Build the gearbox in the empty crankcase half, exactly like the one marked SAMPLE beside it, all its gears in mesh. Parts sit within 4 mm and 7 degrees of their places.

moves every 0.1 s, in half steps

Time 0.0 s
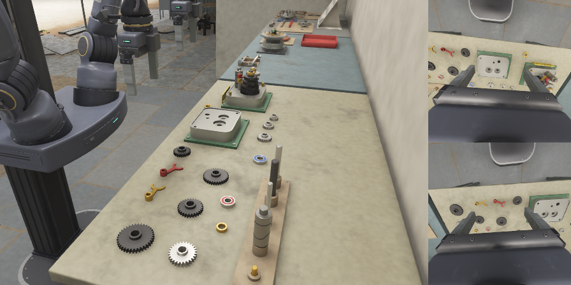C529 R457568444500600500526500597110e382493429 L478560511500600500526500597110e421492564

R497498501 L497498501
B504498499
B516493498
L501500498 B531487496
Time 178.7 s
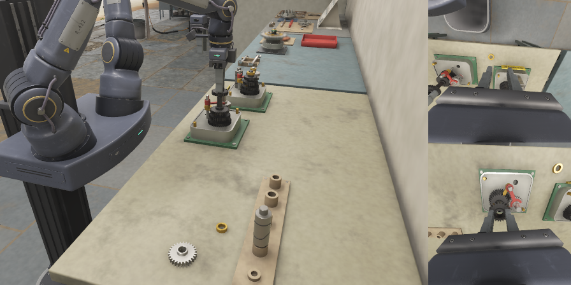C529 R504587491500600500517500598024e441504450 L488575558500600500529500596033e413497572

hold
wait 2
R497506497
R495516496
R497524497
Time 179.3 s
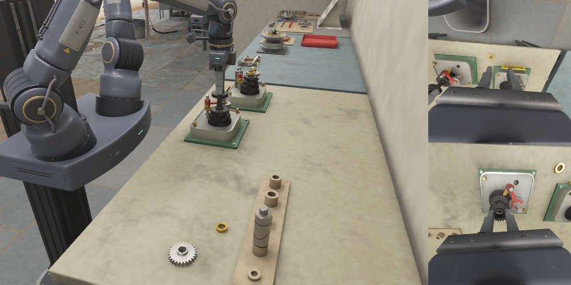C529 R504590491500600500517500598024e442504450 L488575558500600500529500596033e413497572

R496526498
R496528498
R496526498
R498524499
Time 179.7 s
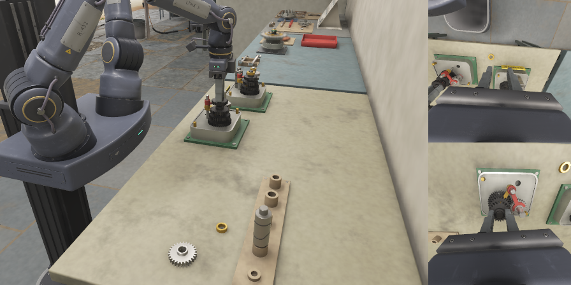C529 R504596491500600500517500598024e443505451 L488575558500600500529500596033e413497572

R498522499
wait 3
R496500498500500500512
hold
hold
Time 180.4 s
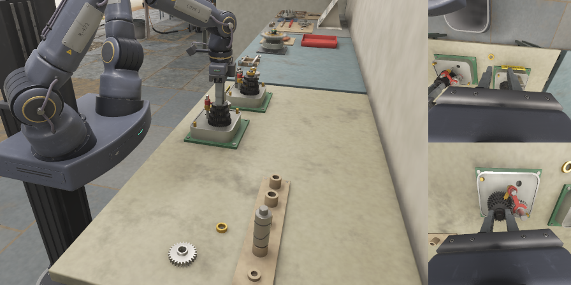C529 R504598491500600500517500598024e444506452 L488575558500600500529500596033e413497572

hold
hold
R498500499
hold
R498498499
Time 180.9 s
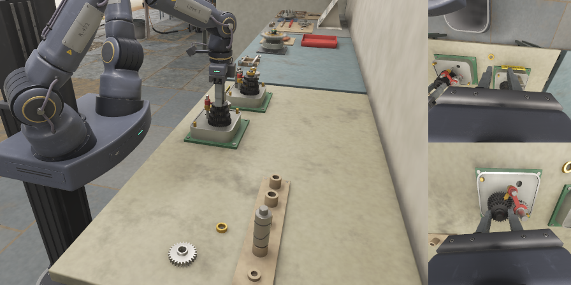C529 R504598491500600500517500598036e444506452 L488575558500600500529500596033e413497572

hold
hold
R498482499
R498464495
R494448480
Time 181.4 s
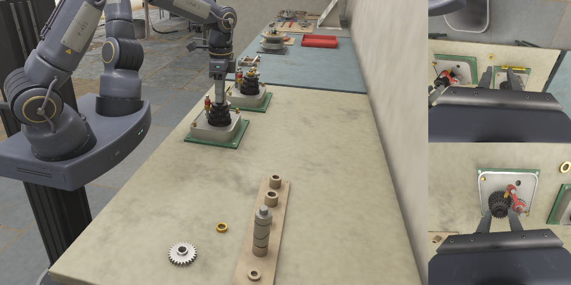C529 R504594490500600500517500598036e443505451 L488575558500600500529500596033e413497572

R490446458
R485474425
R482508400500498500500
R480528384
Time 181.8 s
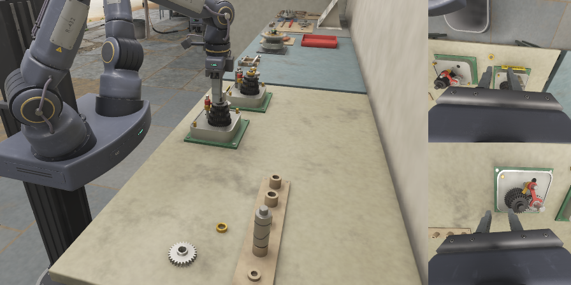C529 R501590477500600500517500599036e438500442 L488575558500600500529500596033e413497572

R479526381
R479522381500498500500
R478520383
R479520385
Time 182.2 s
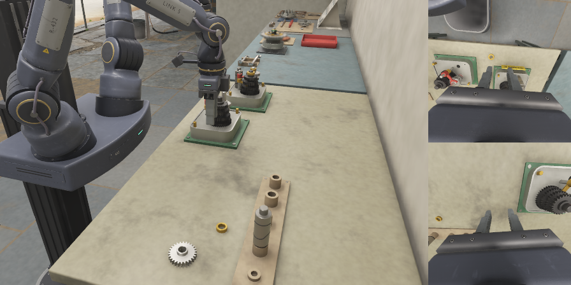C529 R497595450500600500516500599036e434498429 L488575558500600500529500596033e413497572

R480520384498498499500
R480520384
R481520386
R479522381
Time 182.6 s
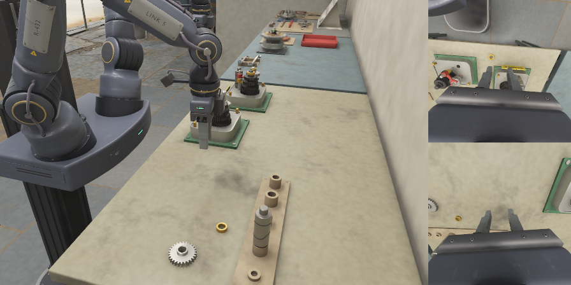C529 R494600426500600500515500599036e430497419 L488575558500600500529500596033e413497572

R480520384500498500500
R479520385
R480520384
R479522381
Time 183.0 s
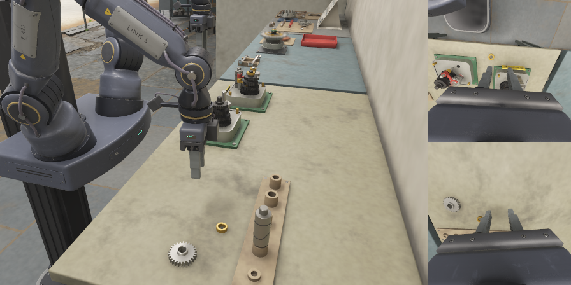C529 R490604406500600500514500599036e427499410 L488575558500600500529500596033e413497572

R480520384500498500500
R480520384
R479522385498498499500
R480526390
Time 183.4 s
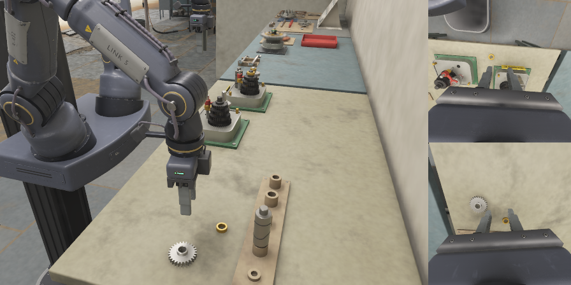C529 R487608382500600501513500599036e427502401 L488575558500600500529500596033e413497572

R482530400
R488532429
R492530459
R498522486
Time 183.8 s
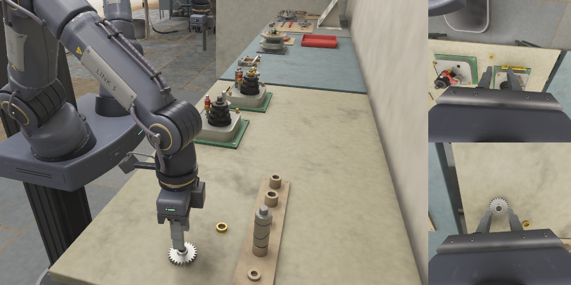C529 R484615366500600500512500599036e429507394 L488575558500600500529500596033e413497572

R497514497
R499508502
R497504501
hold
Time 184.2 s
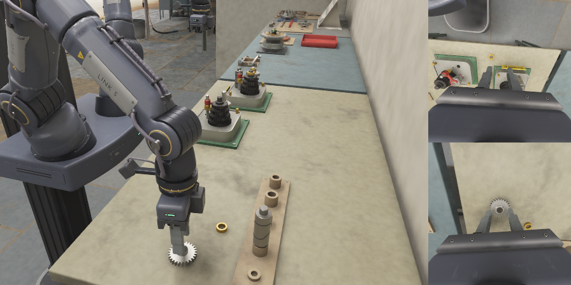C529 R484617366500600500512500599036e430508394 L488575558500600500529500596033e413497572

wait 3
R499498502
hold
R499498502
R499498502
hold
hold
R497510501
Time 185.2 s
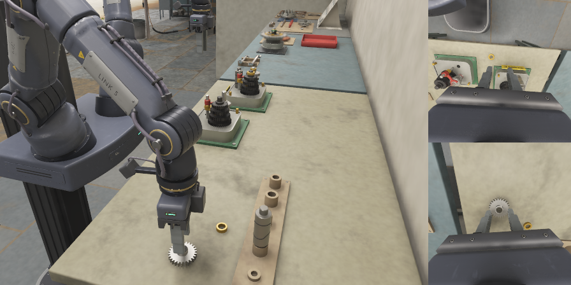C529 R484617366500600500512500599036e431508394 L488575558500600500529500596033e413497572

R500522500
R500530500
R500524500
R497514501
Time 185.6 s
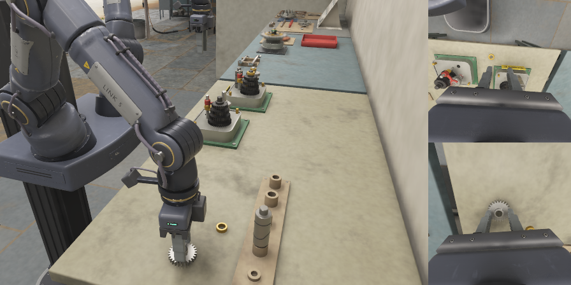C529 R484622366500600500512500599036e433511393 L488575558500600500529500596033e413497572

hold
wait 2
R498500499500498500463
hold
hold
